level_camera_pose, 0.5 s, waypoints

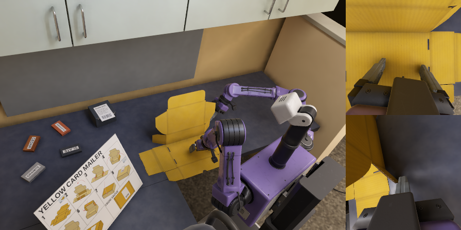R 332 1148 1138, -50 81 -32, -32 17 93, 0. L 270 1169 928, -10 91 41, 97 0 23, 94. Base. Camera 1188, 7 71 70, 99 -11 0
R583787534450581468468517593000 L567792482490591541597500523094 B500500500

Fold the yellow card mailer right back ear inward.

R578789527439570463469522593000 L567794482490591541597500524094
